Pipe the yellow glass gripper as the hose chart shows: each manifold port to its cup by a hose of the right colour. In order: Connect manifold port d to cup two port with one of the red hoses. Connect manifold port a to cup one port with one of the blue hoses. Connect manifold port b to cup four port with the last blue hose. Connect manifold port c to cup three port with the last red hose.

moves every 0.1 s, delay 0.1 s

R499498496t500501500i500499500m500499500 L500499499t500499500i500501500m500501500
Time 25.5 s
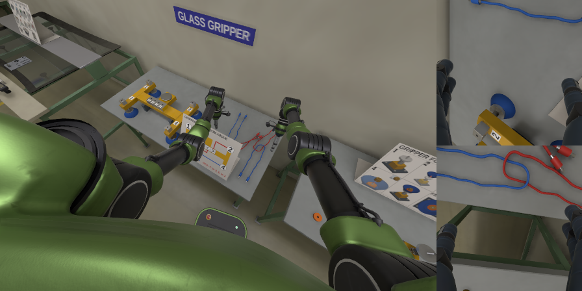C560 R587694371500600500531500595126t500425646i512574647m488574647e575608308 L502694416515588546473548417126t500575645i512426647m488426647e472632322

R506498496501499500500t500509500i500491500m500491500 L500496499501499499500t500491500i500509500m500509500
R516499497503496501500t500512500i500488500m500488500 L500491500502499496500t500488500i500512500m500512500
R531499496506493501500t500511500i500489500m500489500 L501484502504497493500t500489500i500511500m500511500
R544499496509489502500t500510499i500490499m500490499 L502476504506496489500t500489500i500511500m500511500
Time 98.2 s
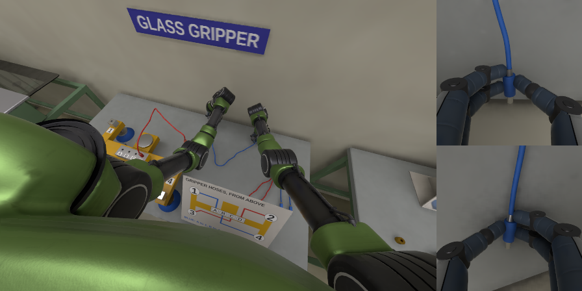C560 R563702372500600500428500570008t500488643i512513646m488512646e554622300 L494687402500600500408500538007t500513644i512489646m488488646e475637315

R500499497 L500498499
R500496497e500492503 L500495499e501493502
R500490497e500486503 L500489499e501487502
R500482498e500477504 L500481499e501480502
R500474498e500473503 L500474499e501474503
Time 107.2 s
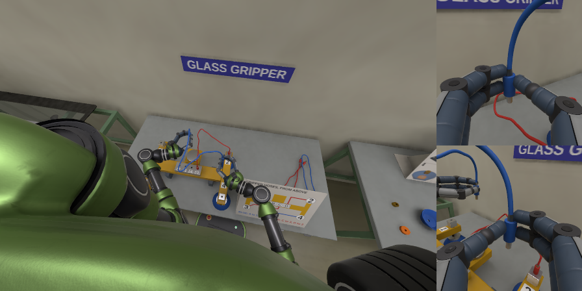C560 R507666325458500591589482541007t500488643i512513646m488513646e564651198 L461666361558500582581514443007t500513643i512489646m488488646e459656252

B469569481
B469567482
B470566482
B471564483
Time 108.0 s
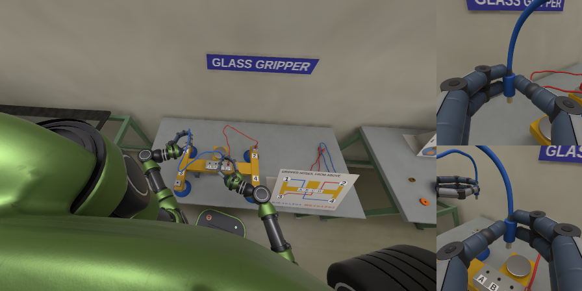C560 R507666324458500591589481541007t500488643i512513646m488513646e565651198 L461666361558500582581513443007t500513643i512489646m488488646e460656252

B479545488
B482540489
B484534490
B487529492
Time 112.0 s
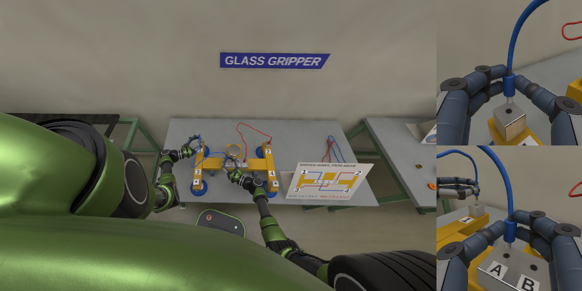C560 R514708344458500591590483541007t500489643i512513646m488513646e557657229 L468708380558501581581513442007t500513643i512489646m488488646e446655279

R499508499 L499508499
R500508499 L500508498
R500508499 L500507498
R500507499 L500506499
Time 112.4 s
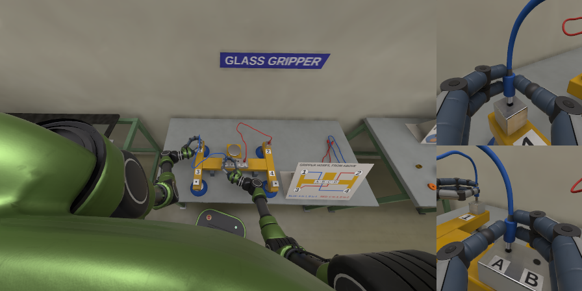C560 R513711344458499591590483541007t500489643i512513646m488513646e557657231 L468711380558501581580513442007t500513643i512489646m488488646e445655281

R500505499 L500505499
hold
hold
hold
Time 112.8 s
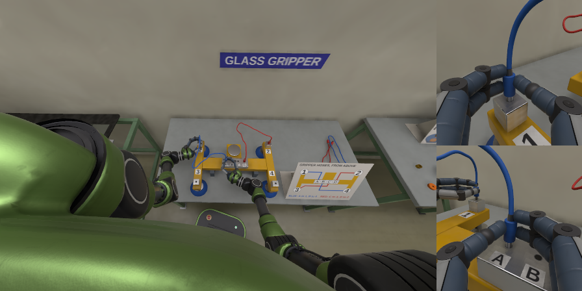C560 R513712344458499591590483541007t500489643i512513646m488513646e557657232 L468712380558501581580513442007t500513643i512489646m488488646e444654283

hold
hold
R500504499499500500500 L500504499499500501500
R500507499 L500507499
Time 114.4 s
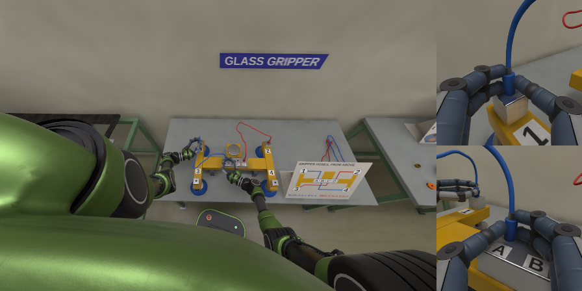C560 R513716347458497591590483541007t500489642i512514646m488513646e556656241 L467716383559499581580514442007t500512643i512488646m488488647e442652294

R500510499498500500500 L500511499498500501500
R500506499500500500500t500525486m500476488 L500506499500500500500
R500503499t500518491i500482492m500482492 L500503499t500481491i500518492m500517492
R500500498t500503499i500495497m500495497 L499500498t500496498i500504497m500504497
R504499493t500492503i500504500m500504500 L496499495t500506502i500494500m500494500
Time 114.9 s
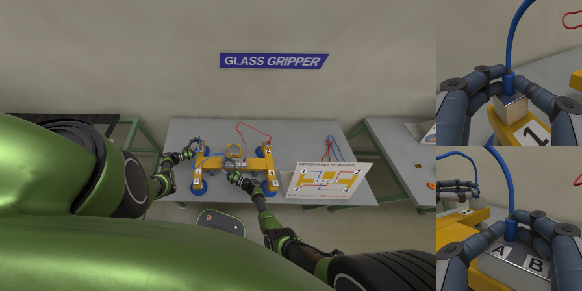C560 R513715345458496591590483541008t500489643i512514646m488513646e557657238 L467715381559498581580514442008t500513643i512488647m488488647e442653289

R509499487t500491503i500505500m500506500 L492498490t500508502i500493500m500493500
R518497478t500490503i500505501 L485496485t500508502i500493500m500493500
R528495471t500493501i500506500m500506500 L480493482t500507501i500494500m500494500
R541492465i500504500m500504500 L475490483501500500500m500496500
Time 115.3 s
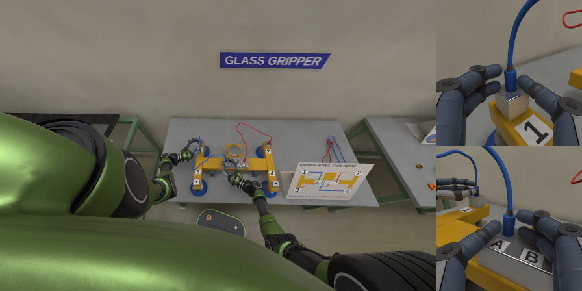C560 R518715338458498591590483541024t500479646i512520647m488519646e557657229 L464714376559499581580514442024t500521645i512481646m488480646e443654282

R553491462 L472488486t500502500
R565489461500501501500 L469485492
R574487462498502501500 L466484497501499501500
R580485462495504501500 L465482502503497501500
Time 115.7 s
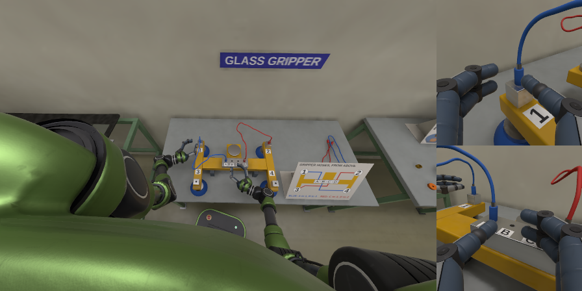C560 R533712329458498591590483541028t500477646i512522646m488522646e554656220 L456711374559499581580515442028t500523645i512478646m488478646e442654281

R583484463491506500500 L466481505505495501500
R584483464487509499500 L467480507506493501500
R585482465484511498500 L468480509507492502500
R586481466480515497500 L468479510508491503500
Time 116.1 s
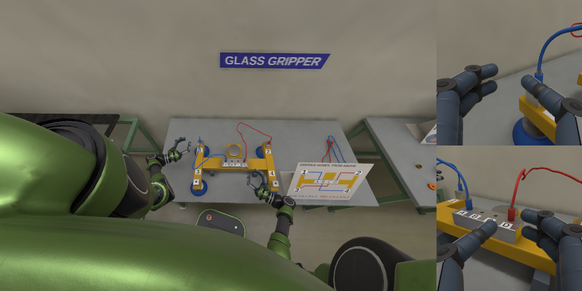C560 R558707318463507593592487537028t500477646i512522646m488522646e547656217 L445705376555496584583518447028t500523645i512478646m488478646e440654280

R586481468478518496500 L469479512508491503500
R586480469475523495500 L469479513508490503500
R586481470473527495500 L470479514508490503500
R585480470471532495500 L470479514508490503500
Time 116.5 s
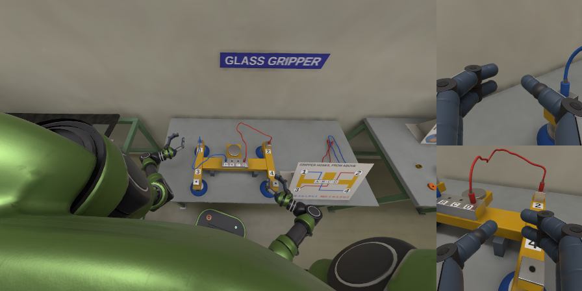C560 R585702309482530594597490522028t500477646i512522646m488522646e541655220 L435699380547490588587525457028t500523645i512478646m488478646e439654280

R583480471471536496500 L471479513508490503500
R580480472472539497500 L472480513508491503500
R578481474473541498500 L472481512507491504500
R576481475475542499500 L473481512507492504500
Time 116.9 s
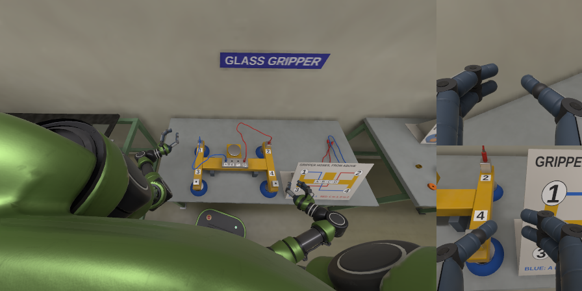C560 R613697299520560577598487485028t500477646i512522646m488522646e540655222 L425692385537484591590532469028t500523645i512478646m488478646e437654281

R574482476477544500500 L474482511506492504500
R572482476480544500500 L474483510506492503500
R570483477482543501500 L474483509505493503500
R566484478485539501500 L476484508505494503500
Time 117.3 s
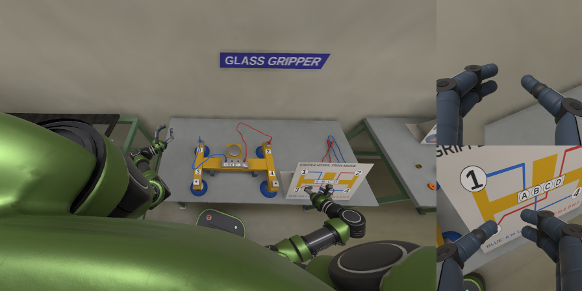C560 R633693292545574549585481452028t500477646i512522646m488522646e545656223 L418687388531480593591536478028t500523645i512478646m488478646e435653282

R560486480488535501500 L478485506504495502500
R551489482491528500500 L482488504503496502500
R541491485494522500500 L484490503502497501500
R527494489496514500500
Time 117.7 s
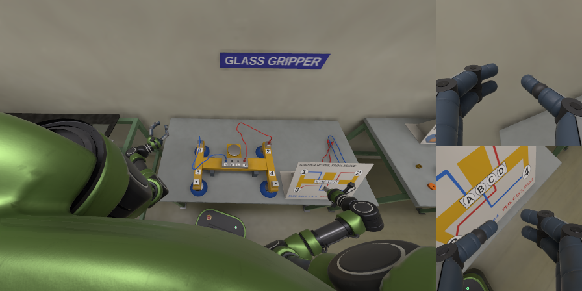C560 R652689286557580521564474428028t500477646i512522646m488522646e555657227 L411683390527477594591539484028t500523645i512478646m488478646e433652284

hold
L498498499501499500500
hold
hold
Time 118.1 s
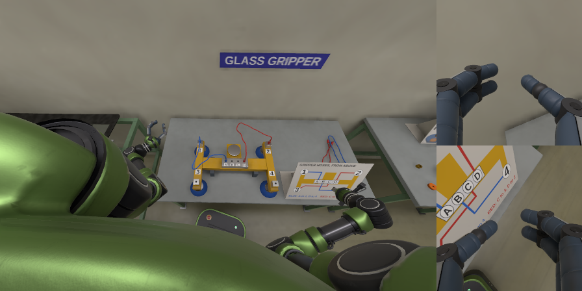C560 R657688284558580513557472423028t500477646i512522646m488522646e557657228 L409682391526476594591540485028t500523645i512478646m488478646e432652284

hold
hold
B499498502
B497493505
B494486508
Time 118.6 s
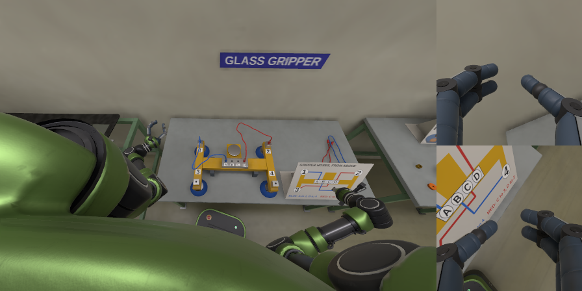C560 R657688284558580513557471423028t500477646i512522646m488522646e558657228 L409682391525476594591540486028t500523645i512478646m488478646e433652283

B492479511
B490473515
B488467519
B486462522
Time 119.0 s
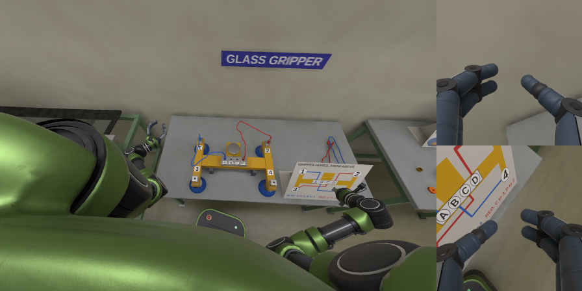C560 R657688283558580513557472423028t500477646i512522646m488522646e560657227 L410682390525476594591540486028t500523645i512478646m488478646e435652281

B484457525
B483453528
B481448531
B480444533
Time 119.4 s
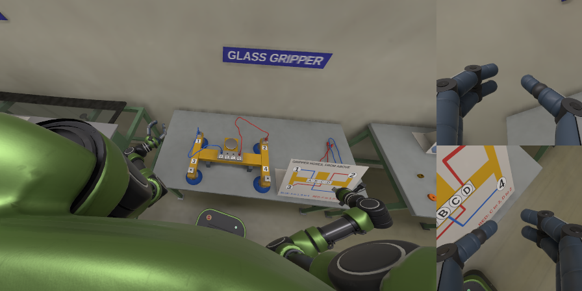C560 R657688284558580513557471423028t500477646i512522646m488522646e560657227 L409682391525476594591540486028t500523645i512478646m488478646e435652281

R502500498 B479440535
B478437536
B476434538
B476431540
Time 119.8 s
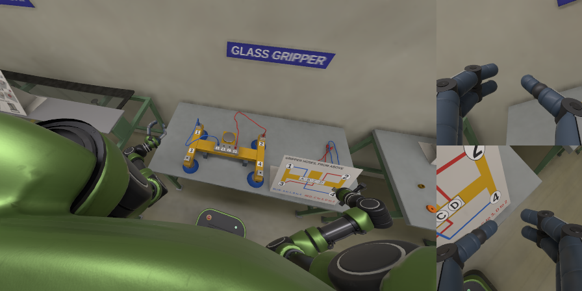C560 R657688284558580513557472423028t500477646i512522646m488522646e561657227 L409682391525476594591540486028t500523645i512478646m488478646e435652280

B476429541
B475429541
B474428541
B475428542
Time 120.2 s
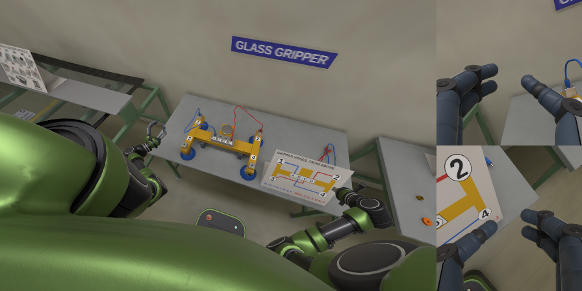C560 R657688284558580513557472423028t500477646i512522646m488522646e558657229 L409682391525476594591540486028t500523645i512478646m488478646e432652284

B475428542
B475429541
B476430540
B477432539
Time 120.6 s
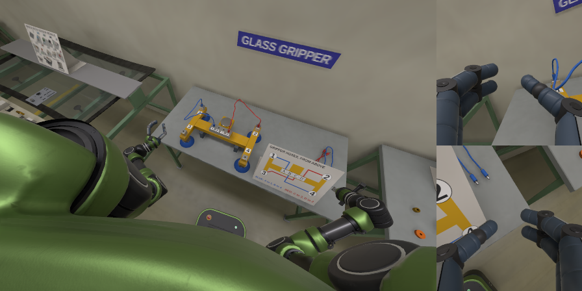C560 R657688284558580513557472423028t500477646i512522646m488522646e561657227 L409682391525476594591540486028t500523645i512478646m488478646e435652281

B477435538
B478438536
B479442534
B480445532
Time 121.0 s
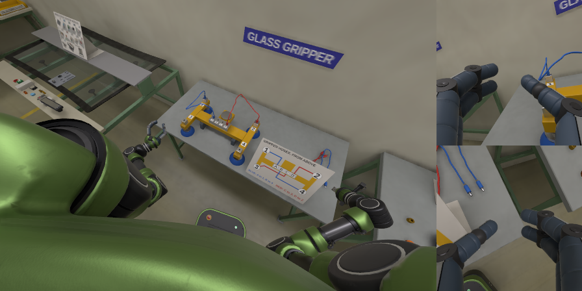C560 R657688284558580513557472423028t500477646i512522646m488522646e560657228 L409682391525476594591540486028t500523645i512478646m488478646e434652282

B482450530
B484454527
B485459524
B487464521
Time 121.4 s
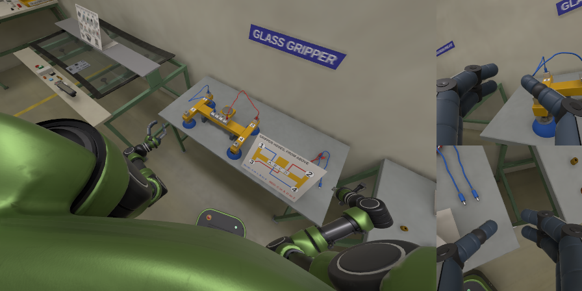C560 R657688284558580513557472423028t500477646i512522646m488522646e559657228 L409682391525476594591540486028t500523645i512478646m488478646e433652283

B489470517
R498499500 B491476514
B493482510
B495488507
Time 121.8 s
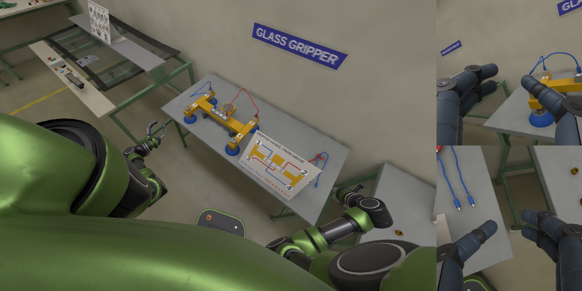C560 R657688284558580513557472423028t500477646i512522646m488522646e557657229 L408682391525476594591540486028t500523645i512478646m488478646e432652284

hold
hold
hold
hold
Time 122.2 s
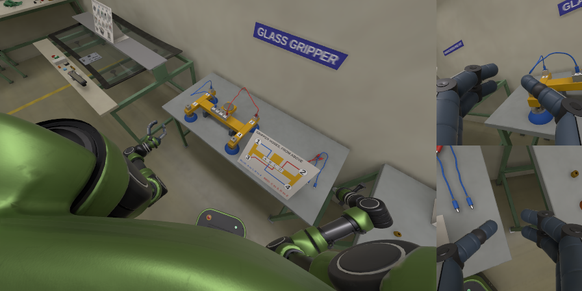C560 R657688284558580513557472423028t500477646i512522646m488522646e557657229 L409682391525476594591540486028t500523645i512478646m488478646e432652284

hold
hold
hold
R501502499 L501501499
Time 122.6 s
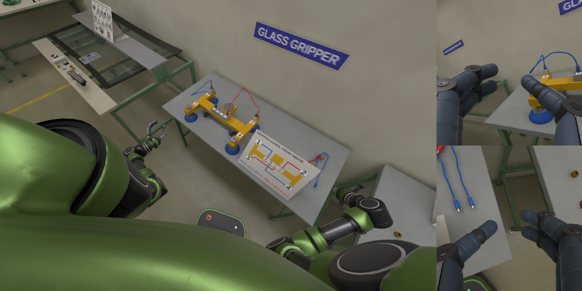C560 R657688284558580513557472423028t500477646i512522646m488522646e557657228 L409682391525476594591540486028t500523645i512478646m488478646e432652284

R500506499e500506500 L500506499e500506501
R500512500e500513500 L500512500e500513500
R500520499e500521500 L500520499e500521500
R500527499e500526500 L500526499e499525501
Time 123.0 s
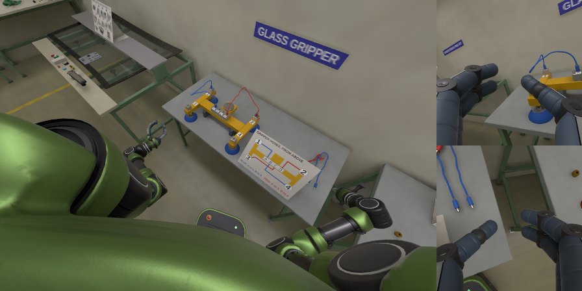C560 R657688284558580513557472423028t500477646i512522646m488522646e558658229 L409682391525476594591540486028t500523645i512478646m488478646e432653284

R500533499e499528500 L500533499e498527503
R500533499e499529500 L500532499e498528502
R500531499e500529500 L500531499e499529501
R500530499e500529500 L500530499e499529501
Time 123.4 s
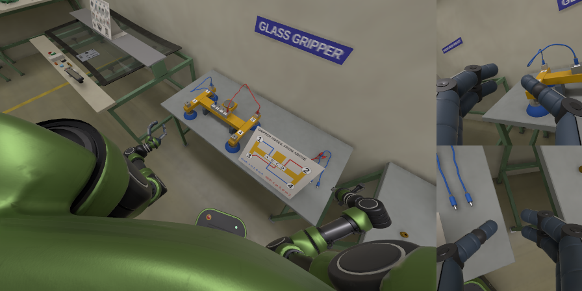C560 R657690284558580513557472423028t500477646i512522646m488522646e557658228 L409683391525476594591540486028t500523645i512478646m488478646e432653285

R500529499e500529500 L500529499e500529500
R500529499e500529500 L500529499e500529500
R500529499e500529500 L500528498e500529500
R500528499e500529500 L500527498e500529500
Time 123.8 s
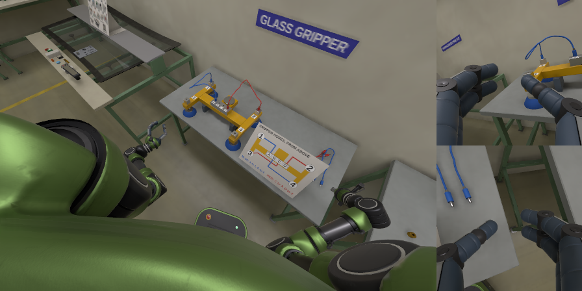C560 R657690284558580513557472423028t500477646i512522646m488522646e557658228 L409684391525476594591540486028t500523645i512478646m488478646e432653285

R500528499e500529500 L500528498e500529500
R500528499e500529500 L500528499e500529500
R500528499e500529500 L500528499e500529500
R500528499e501529500 L500527499e500529500
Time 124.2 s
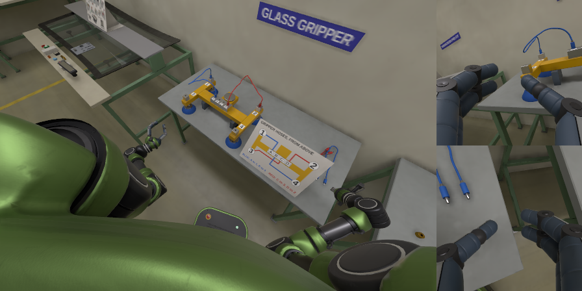C560 R657690284558580513557472423028t500477646i512522646m488522646e557658228 L409684391525476594591540486028t500523645i512478646m488478646e432653285

R500528499e501529500 L500527499e500529500
R501529499e500529500 L501528499e500529500
R501528499e501529500 L501528499e500529500
R501527498e501529500 L500527499e501529500
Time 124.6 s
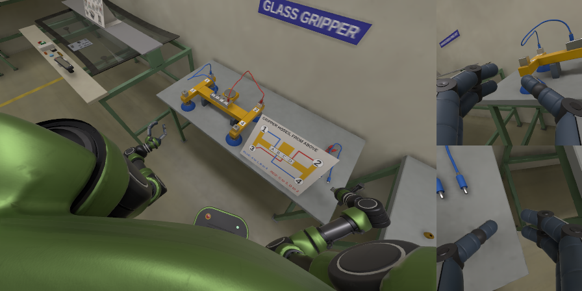C560 R657690284558580513557472423028t500477646i512522646m488522646e557658228 L409684391525476594591540486028t500523645i512478646m488478646e432653285

R500524498e501529500 L500524499e502530498
R500519499e501526501 L500519499e502527497
R500512499e501518500 Le502519498
L500505499
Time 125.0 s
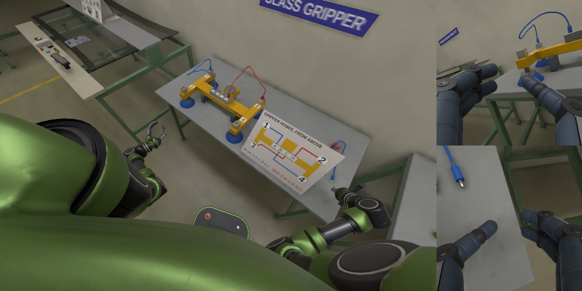C560 R657688284558580513557472423028t500477646i512522646m488522646e557657228 L409682391525476594591540486028t500523645i512478646m488478646e432653284

hold
hold
hold
hold
R504503507500499503500
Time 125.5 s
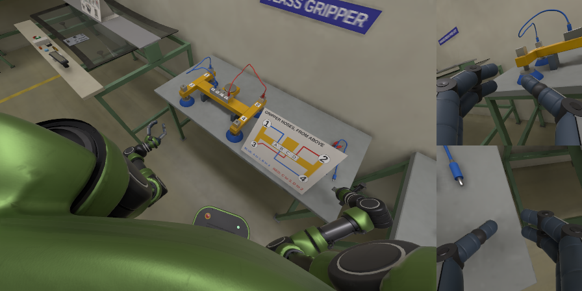C560 R657688284558580513557472423028t500477646i512522646m488522646e558657229 L409682391525476594591540486028t500523645i512478646m488478646e432652284

R509506516499499507500 L499500500500500501500
R516508528498498512500
R522508537497497517500 L499500500500500502500
R526502546495495523500 L499500500500499502500
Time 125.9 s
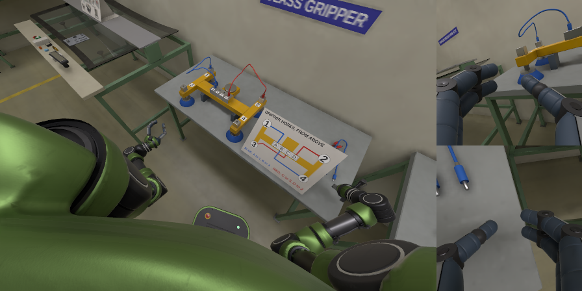C560 R661690291550586513561476424028t500477646i512522646m488522646e568656234 L409682391525476594590541486028t500523645i512478646m488478646e432652284

R527494552493494528500 L498500500499499503500
R524484552491493531500 L498500500499499503500
R519478548490493531500 L498501500
R512479539491494527500 L497501500500500503500
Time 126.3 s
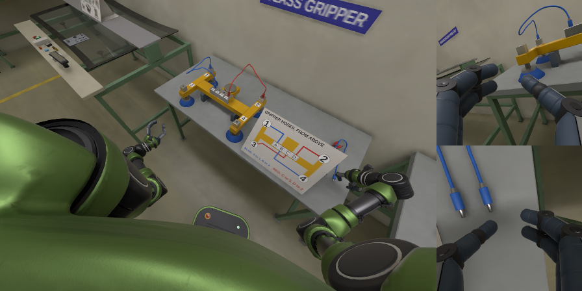C560 R667688306521598507571490430028t500477646i512522646m488522646e594647249 L408682391525478594589543486028t500523645i512478646m488478646e432652284

R507484529492495522500
R502495519495496515500
R501503511 L498500499
R499507505499499504500
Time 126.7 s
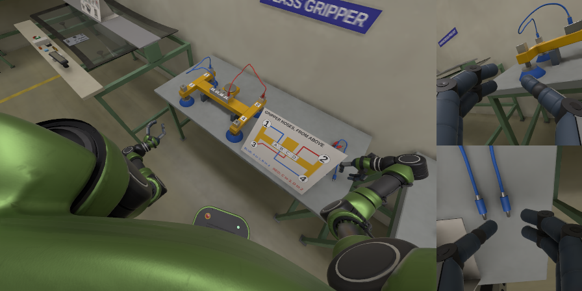C560 R668686314501600500575499434028t500477646i512522646m488522646e607637258 L407683391526478594588545486028t500523645i512478646m488478646e431652284

hold
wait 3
R500499499
hold
R501504500500498500500
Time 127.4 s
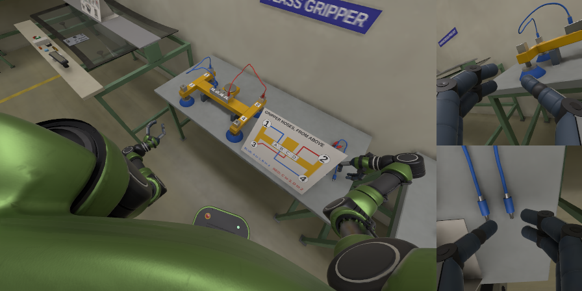C560 R668687315500600500575500434028t500477646i512522646m488522646e608636258 L407683391526478594588545486028t500523645i512478646m488478646e431652284

R502511501500496500500
R503521503500493500500
R503530504500491500500
R503535504500491500500
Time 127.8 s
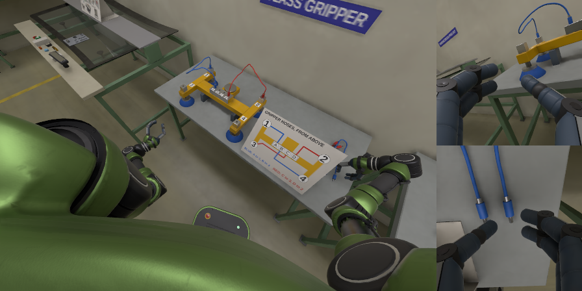C560 R669692316500600500579500438028t500477646i512522646m488522646e610634260 L407683391526478594588545486028t500523645i512478646m488478646e431652284

R502535503500493499500
R501531502500495499500
R500525500
R500518499
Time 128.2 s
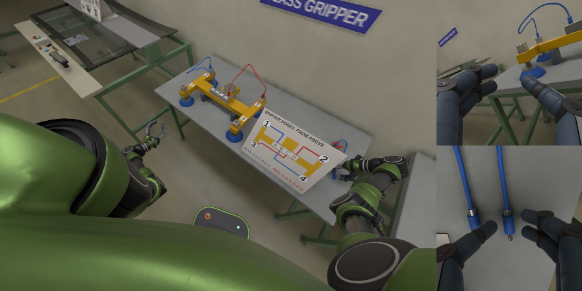C560 R670702317500600500583500444028t500477646i512522646m488522646e612631262 L407683391526478594588545486028t500523645i512478646m488478646e431652284

hold
hold
hold
Rt500505500i500495500m500496500
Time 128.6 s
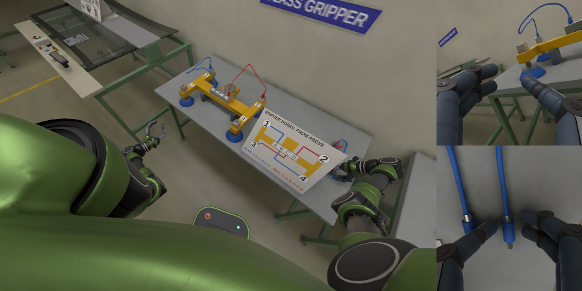C560 R670705317500600500583500444028t500477645i512522646m488522646e613630263 L407683391526478594588545486028t500523645i512478646m488478646e431652284

hold
Rm500496500
Rt500505500i500495500m500496500
Rt500505500i500495500m500496500
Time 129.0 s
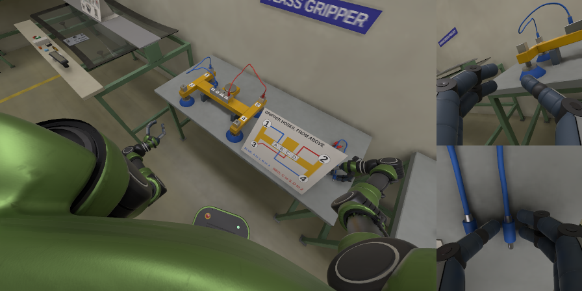C560 R670705317500600500583500444020t500481645i512517646m488518646e613630262 L407683391526478594588545486028t500523645i512478646m488478646e431652284

Rt500505500m500496500
Rt500505500i500495500m500496500
Rt500505500i500495500m500496500
Rt500499500i500495500m500501500
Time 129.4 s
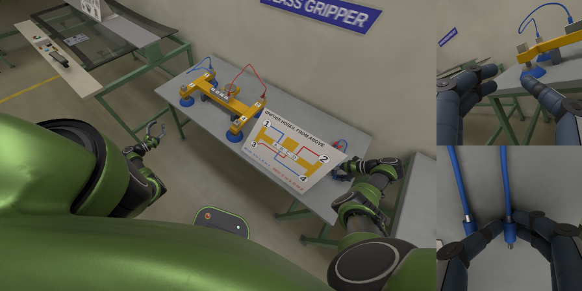C560 R670705317500600500583500444011t500485646i512512647m488515647e613630262 L407683391526478594588545486028t500523645i512478646m488478646e431652284

Rt500505498i500496499m500496499
Rt500517491i500488494m500487494
Rt500528485i500480490m500478490
Rt500530482i500477487m500476488
